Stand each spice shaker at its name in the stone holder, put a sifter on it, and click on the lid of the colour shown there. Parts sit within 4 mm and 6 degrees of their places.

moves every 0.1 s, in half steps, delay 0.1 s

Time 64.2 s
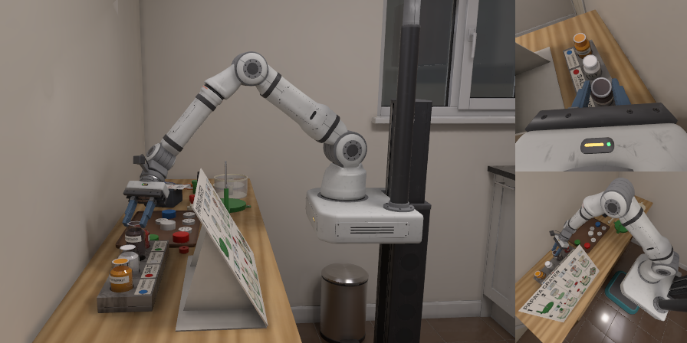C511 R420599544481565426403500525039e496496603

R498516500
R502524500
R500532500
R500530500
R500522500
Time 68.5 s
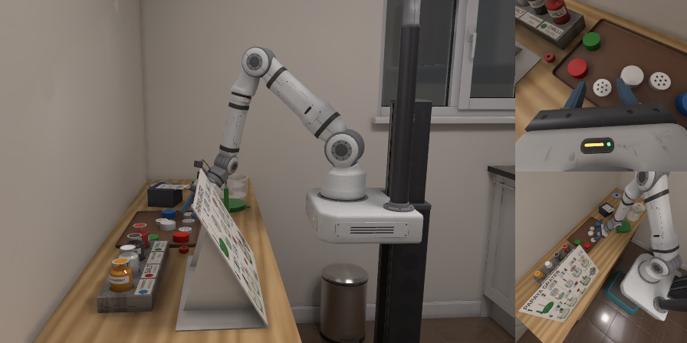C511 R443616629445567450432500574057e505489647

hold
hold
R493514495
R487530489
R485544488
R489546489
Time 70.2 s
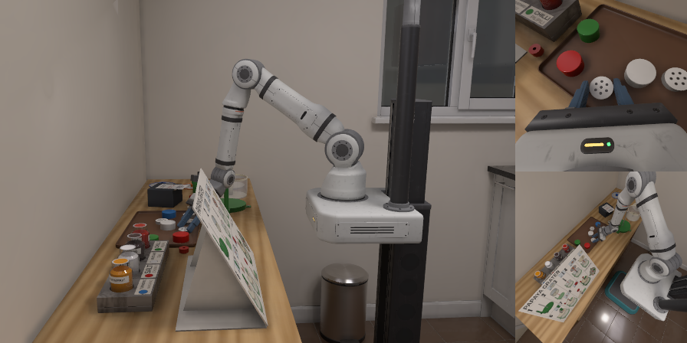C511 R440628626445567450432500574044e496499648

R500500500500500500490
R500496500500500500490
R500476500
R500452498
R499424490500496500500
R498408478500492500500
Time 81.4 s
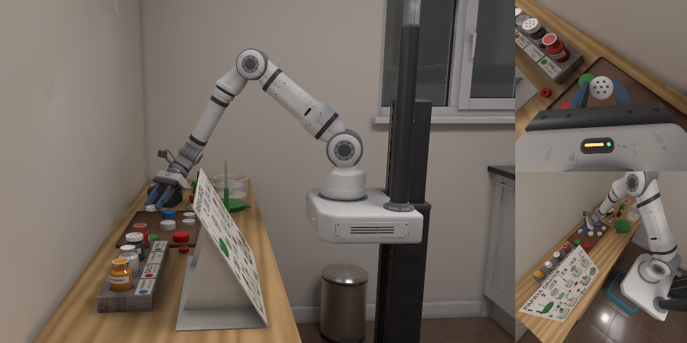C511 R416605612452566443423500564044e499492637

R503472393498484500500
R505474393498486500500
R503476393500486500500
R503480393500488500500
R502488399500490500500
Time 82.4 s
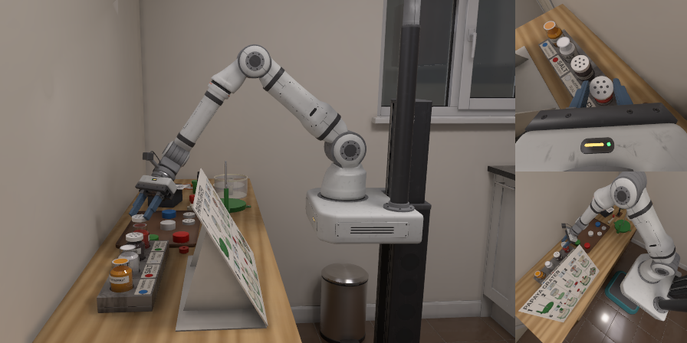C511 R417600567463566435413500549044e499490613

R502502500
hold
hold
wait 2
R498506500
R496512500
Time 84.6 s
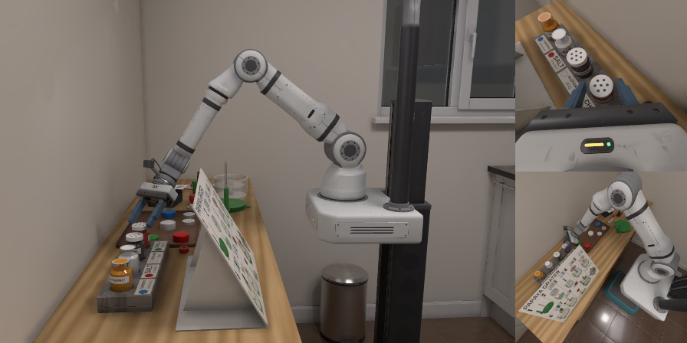C511 R418605569463566435413500549057e497493614

R540482596504524496500
R541500604504528496500
R539516609504532496500
R537526609505536493500
R537528609505538493500
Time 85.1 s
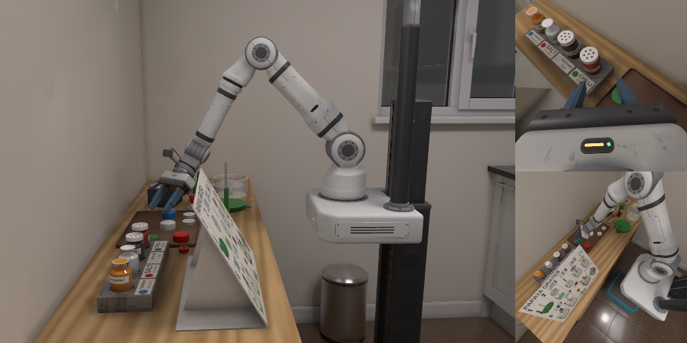C511 R427602592452568445425501566057e506483623

R537530609505538493500
R533528609505538493500
R532528611505536493500
R530526614506534495500
R526524616506534495500
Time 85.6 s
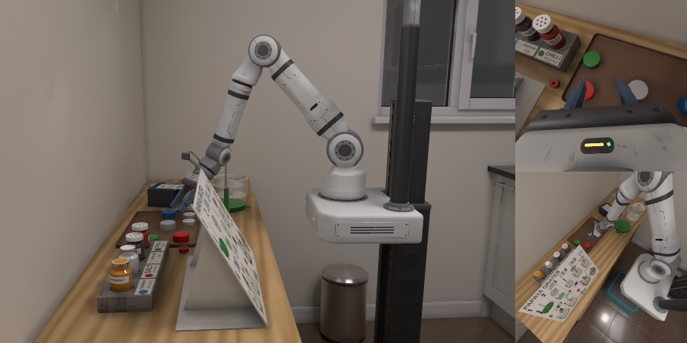C511 R436609620441573465451502587057e509481634

R522520612504530496500
R519520607504524496500
R515520589502518498500
R510522559
R505518532
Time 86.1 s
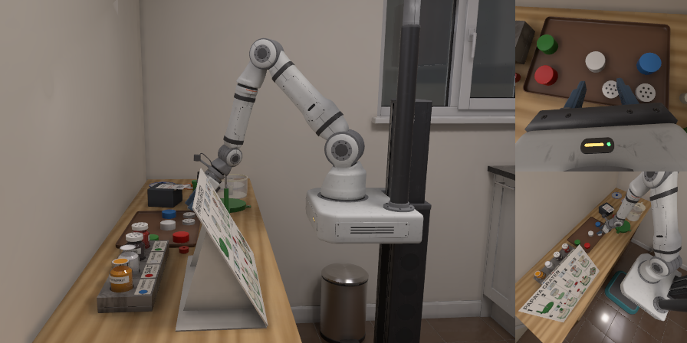C511 R442614648437576482472501596057e511483646

R501510512502500500500
R500504504
hold
hold
hold
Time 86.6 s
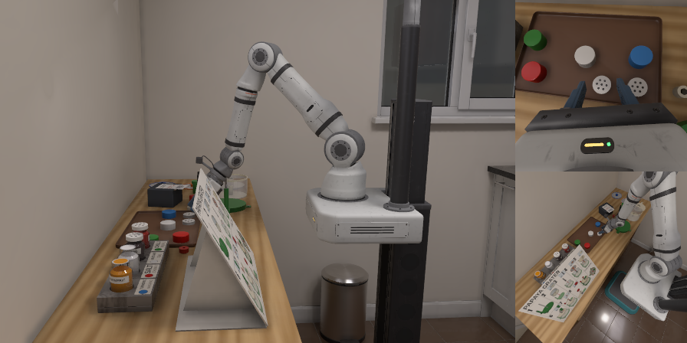C511 R443617652437576483474500596057e510485649

R492514497
R483530494
R481544494
R486546497
R492538499
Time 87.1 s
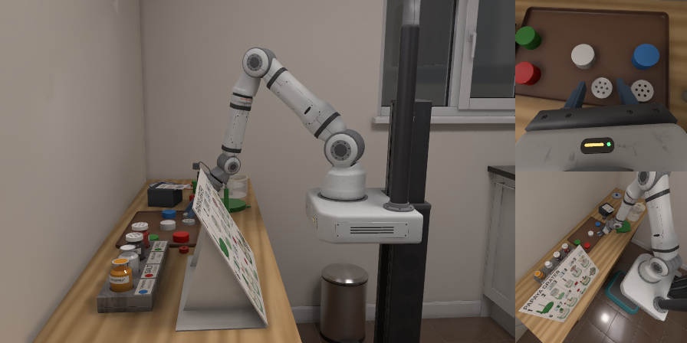C511 R440624651437576483473500596057e505490650

R496526498
R498512498
R500504500
hold
hold
R502500500500500500460
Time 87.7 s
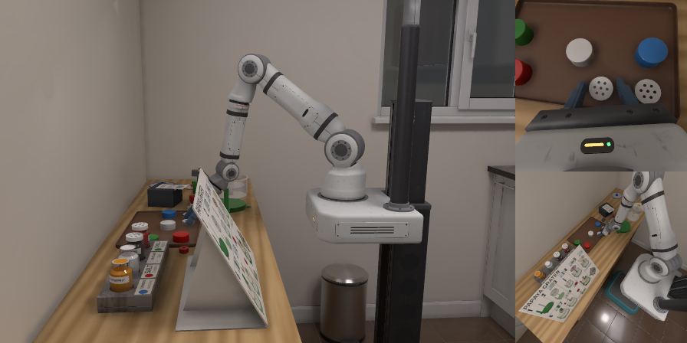C511 R439629651437576483474500596057e501495651

R502500500500500500460
R500500500500500500460
R500500500500500500460
R500500500500500500490
R500500500500500500490
R500486500500500500490
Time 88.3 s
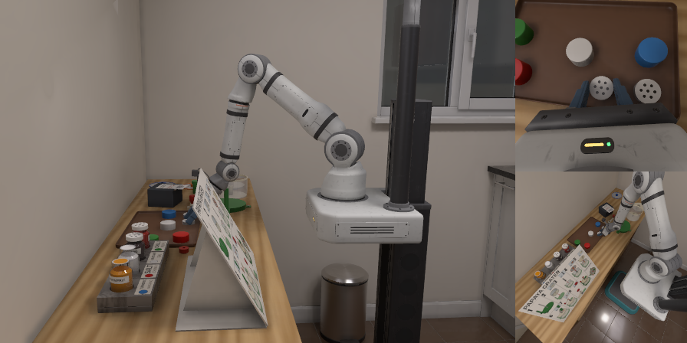C511 R439629651437576483474500596044e501495651

R500464500
R501434494500496500500
R499408488500490500500
R497394474500484500500
R496394458500482500500
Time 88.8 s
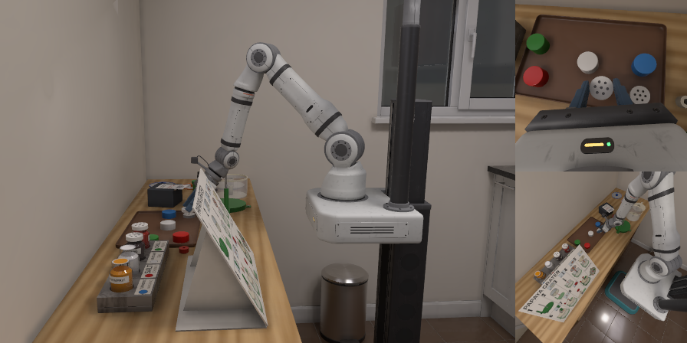C511 R439614650438576480469500595044e508486648

R492404439500480498500
R488418421500480498500
R484436405500478500500
R485452395498478500500
R485462389498476500500
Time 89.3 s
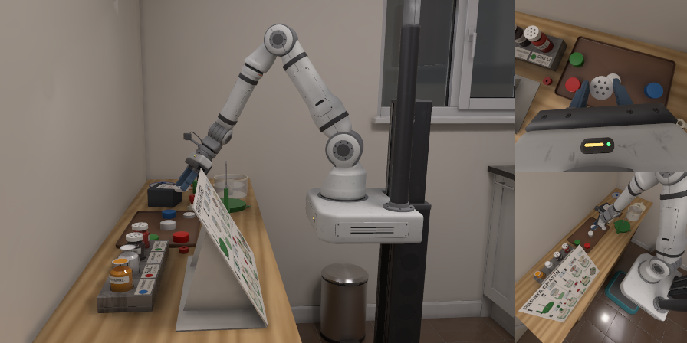C511 R436593631443576470453499588044e522473636

R482470387498474500500
R482474385500474500500
R482474385500474500500
R484472385500474500500
R484474385498474500500
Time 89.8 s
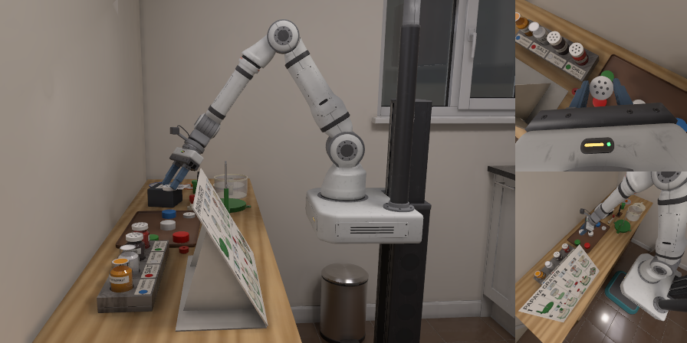C511 R432585601451577458435500576044e523471625

R484474387498474500500
R484474387498472500500
R484474387500472500500
R484474387500474500500
R482474385498474500500
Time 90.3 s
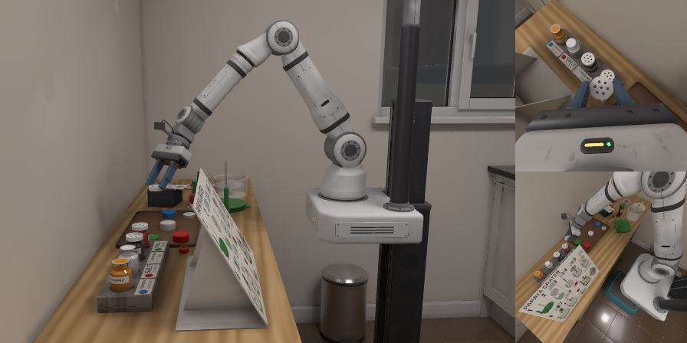C511 R428579572462577448419500558044e520473614

R484474387498474500500
R484476387498476500500
R484480387500478500500
R482492387500478500500
R483512389500478500500
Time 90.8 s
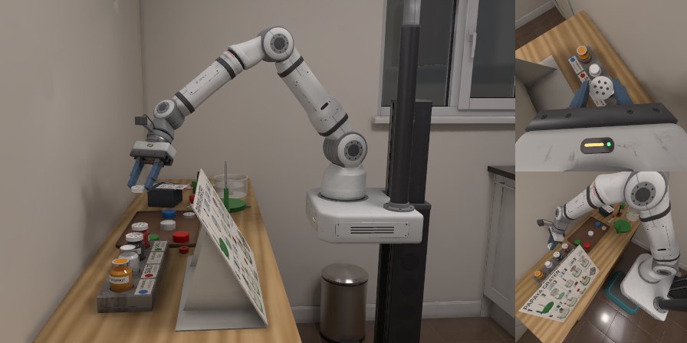C511 R424573543475577441408500540044e515478603

R486542403498480500500
R490572423498480500500
R495592448498482502500
R497602472498486502500
R501590490498490500500
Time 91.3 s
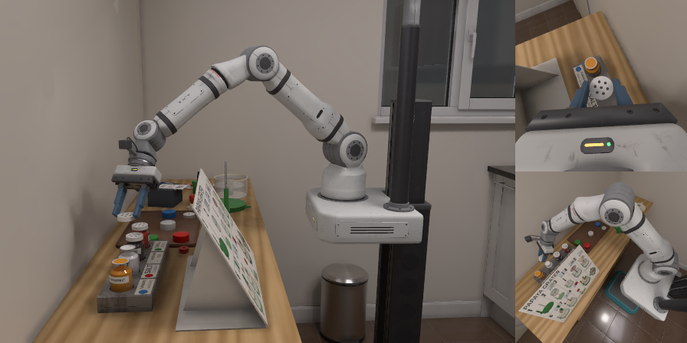C511 R421588522485576437403500523044e503492591

R502568498
R500540502
R500518502
R500504500
R500500500
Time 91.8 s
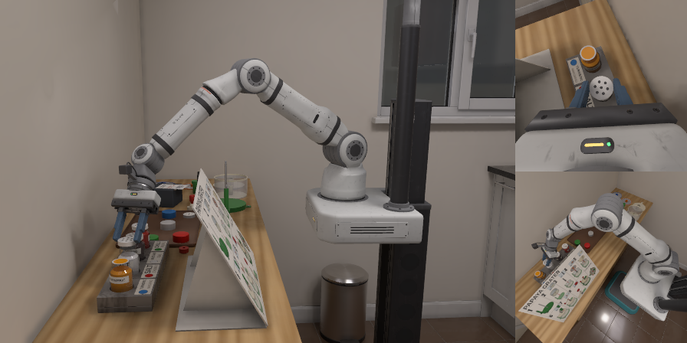C511 R421601522487576436402500520044e497501589

hold
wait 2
R502504500
R502508498
R502514498
R500516498
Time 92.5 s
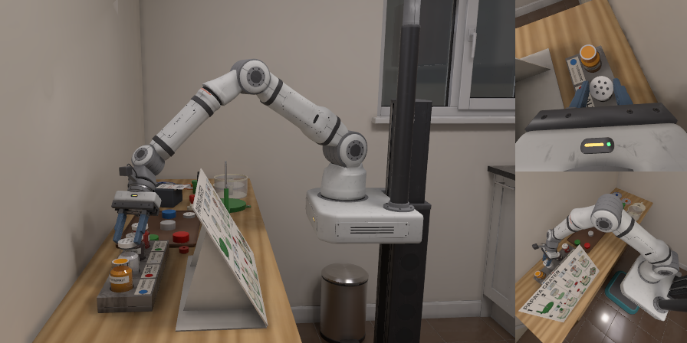C511 R421603521487576436402500520044e497502589

R500518500
R500516500
R500510500
hold
hold
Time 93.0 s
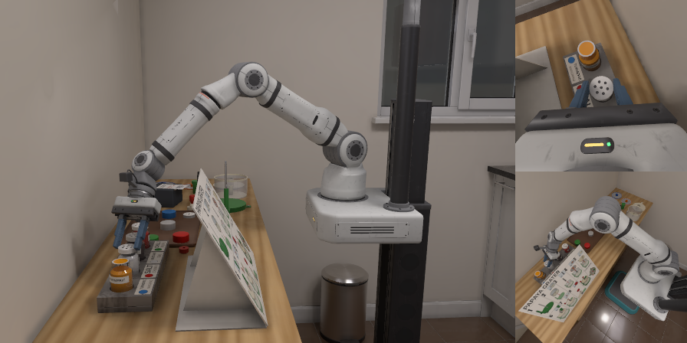C511 R421606521487576436402500520044e496504588

R500502500502500500513
hold
R502502500500500500500
hold
R500496504
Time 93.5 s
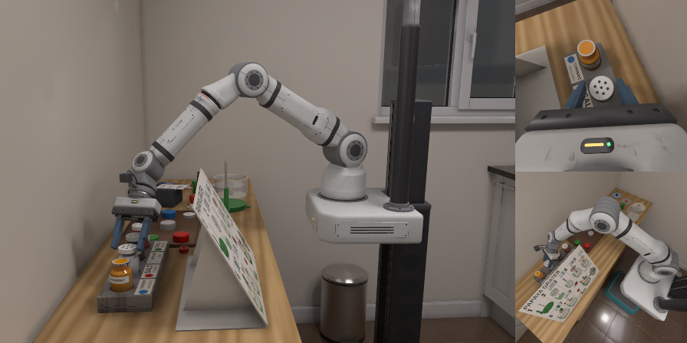C511 R421607521487576437402500520057e496504588

R504480516
R507462531500502500500
R510442555502506498500
R514432575504510498500
R513434589504512498500
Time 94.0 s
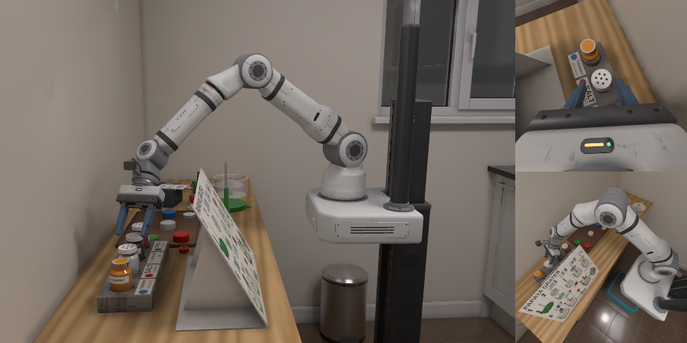C511 R422598529486577437403501523057e499498592

R516442597504514498500
R515456605506516495500
R515468611506516495500
R514482613506518495500
R514494615506518495500
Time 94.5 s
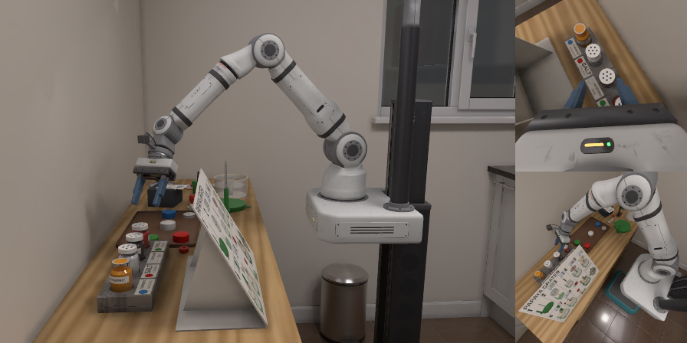C511 R426586556480579442407502536057e508483605

R514502615506518495500
R514504617506520495500
R514506617508520495500
R514506617508520495500
R514508615508520495500
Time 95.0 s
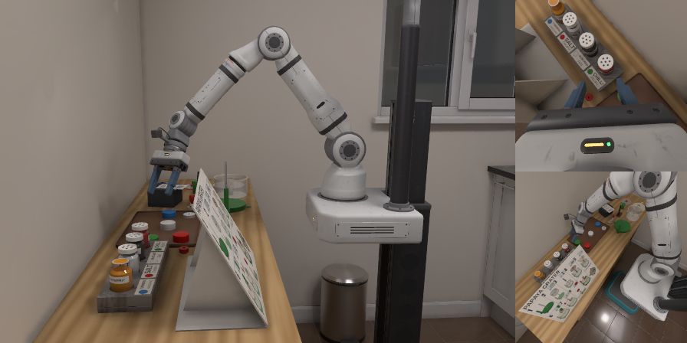C511 R430586585474583450414503551057e514477617

R514506615506522495500
R514508617508522495500
R514506617508522495500
R514506615508520495500
R514506615506522495500
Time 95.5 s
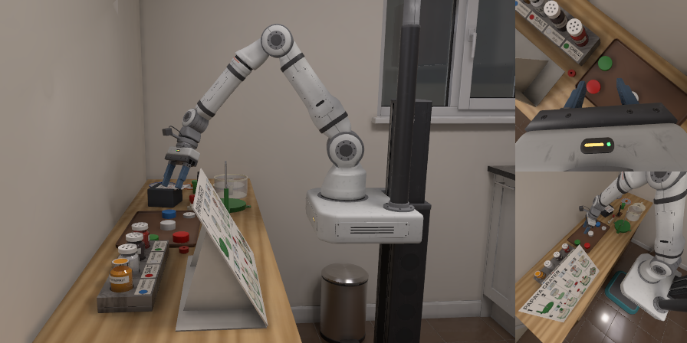C511 R433588615468586460426503567057e518474628

R514508617506520495500
R514508617508520495500
R514508617508520495500
R514510615506520495500
R514520613506518495500
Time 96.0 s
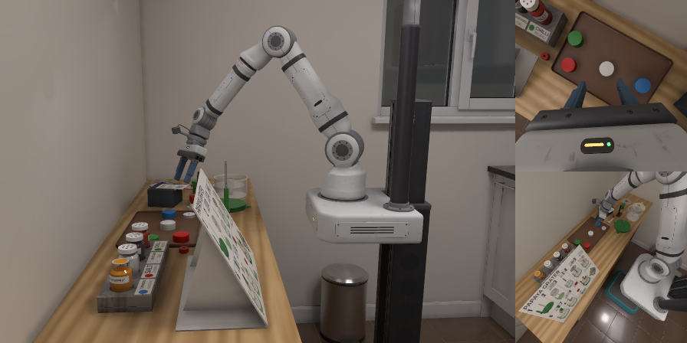C511 R437590646466589471439502579057e521474639

R513534609506516497500
R512556597506516497500
R511574583506514497500
R506588558504512498500
R503592534504510498500
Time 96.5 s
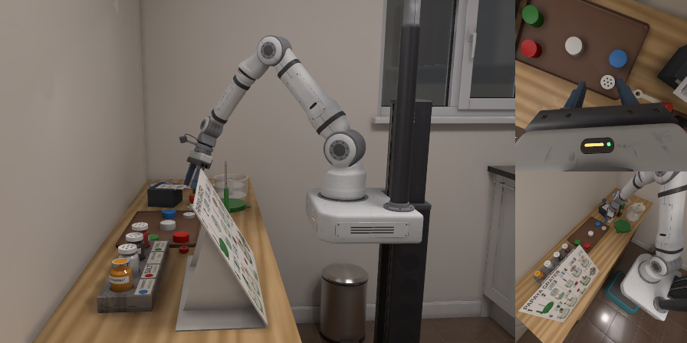C511 R440603671465591479450501587057e517480651

R503576514504508498500
R502554504502504500500
R500528500
hold
R500500500
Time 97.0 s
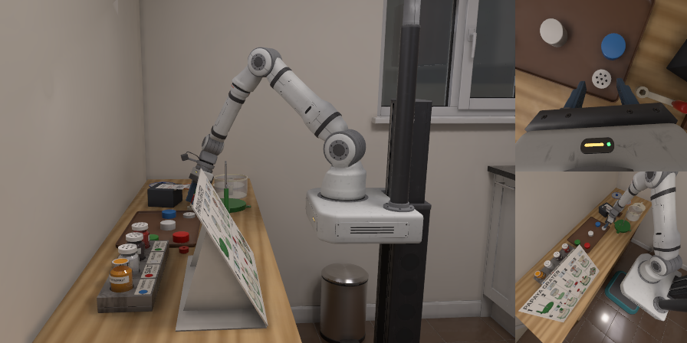C511 R440618674465592482454500589057e509489657

hold
R500500500
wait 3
R491512495
R483526492
R479542490
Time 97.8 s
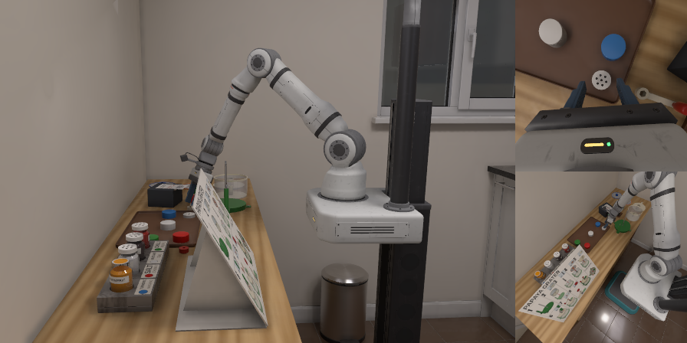C511 R439620673465592482454500589057e509490657

R483544494
R491538495
R496526498
R498514500
hold
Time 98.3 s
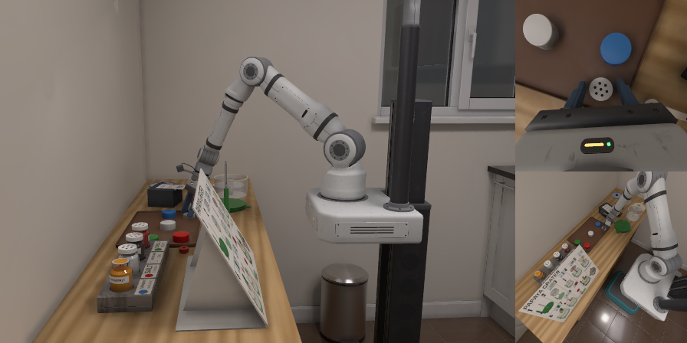C511 R436629672465592482454500589057e503497659

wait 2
R502498500500500500460
R502500500500500500460
R500500500500500500460
R500500500500500500460
R500500500500500500490
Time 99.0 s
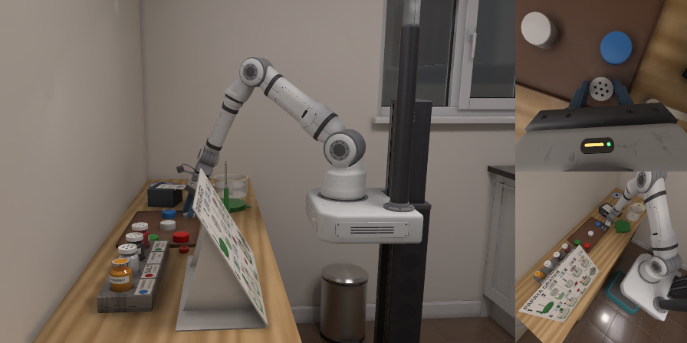C511 R436629672465592482454500589045e502497659

R500500500500500500490
R500486500500500500490
R500464498
R502436496500496500500
R501410490500494500500
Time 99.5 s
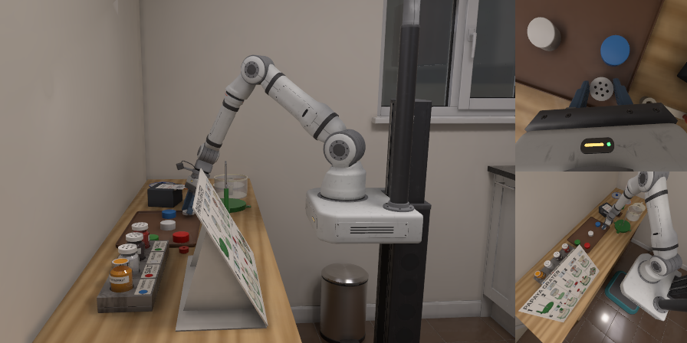C511 R436624672465592482454500589044e504495658

R498398476500490500500
R496398458500488500500
R496412438500488498500
R496428418500488498500
R494446402500486500500
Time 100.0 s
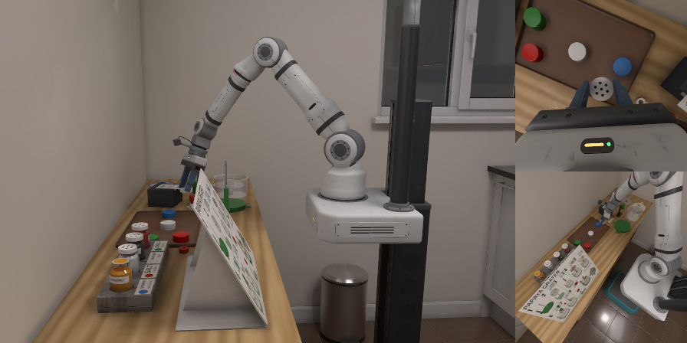C511 R435601661467592479446500584044e514482649

R491464392498486500500
R491478390498484500500
R491486388500484500500
R490488386500484500500
R492490386500484500500
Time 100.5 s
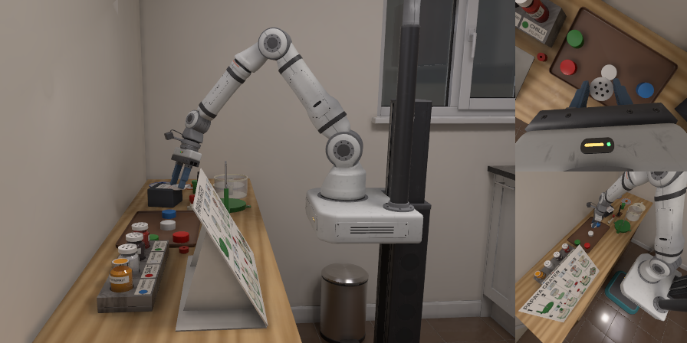C511 R433593634470592475436499576044e517476635

R492490386498484500500
R490490386498482500500
R490490386498482500500
R491490388500482500500
R493490388500482500500
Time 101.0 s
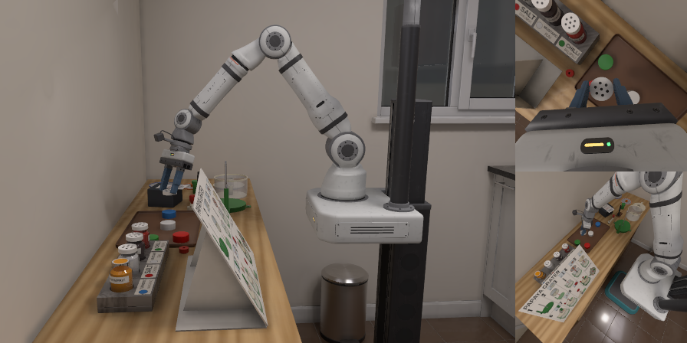C511 R431591604474592470425500566044e516475623

R492490386500482500500
R492490386498482500500
R490488386498482500500
R491488388498482500500
R490490386500484500500
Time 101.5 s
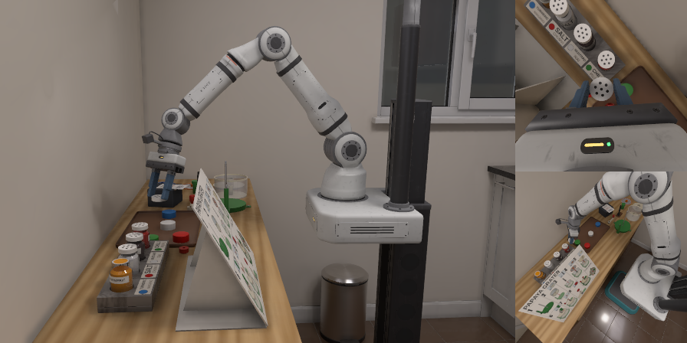C511 R429588575479592467415500553044e514477611

R490490386500484500500
R492490386500484500500
R493490388498484500500
R493490388498484500500
R490490386498484500500
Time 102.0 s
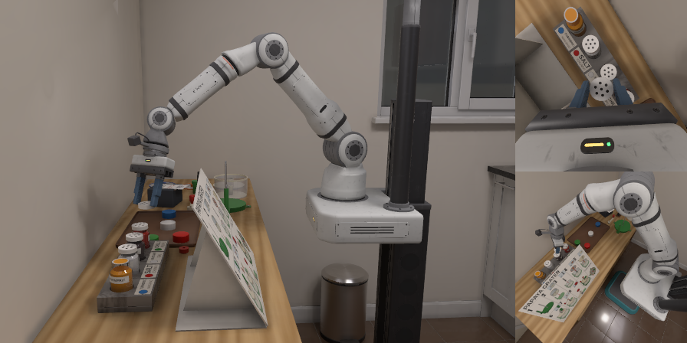C511 R427586546484592464409500540044e510483598

R490490386500484502500
R490492386500486502500
R490496386500486500500
R491508388498488500500
R491526392498488500500
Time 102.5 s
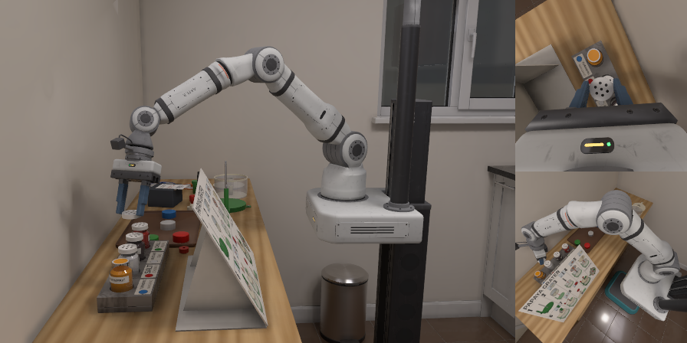C511 R424584517489592463404500528044e506494584

R493546408498488500500
R495568432498490500500
R496574460498494500500
R498560482
R500536496
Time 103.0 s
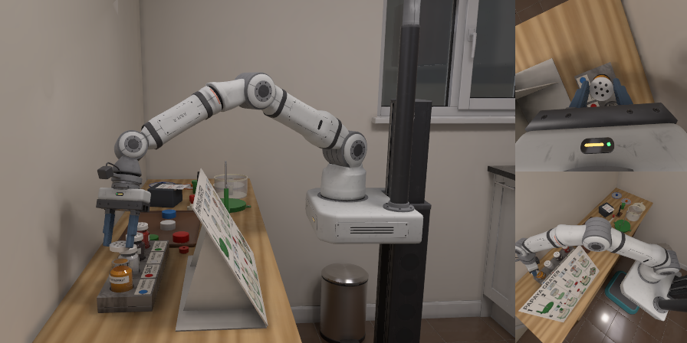C511 R423598499493592461402500520044e500511571

R500516500
R502506502
hold
R500500502
hold
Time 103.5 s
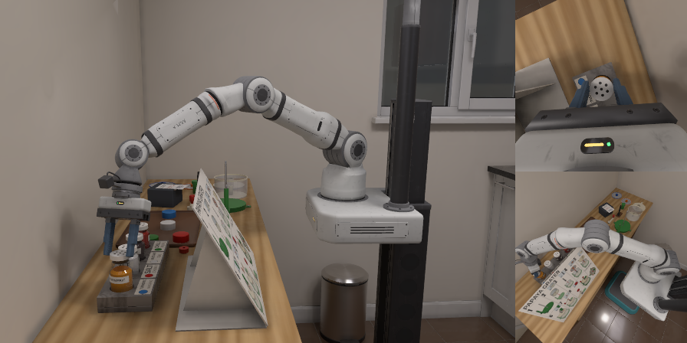C511 R423602498492592461402500520044e499514571

hold
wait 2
R502502498
R502508496
R502514498
R500516500
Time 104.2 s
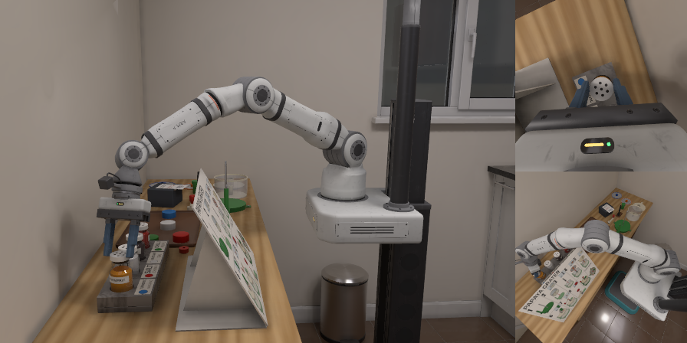C511 R423603498492592461402500520044e499514570

R500516500
R500516500
R500512500
hold
hold
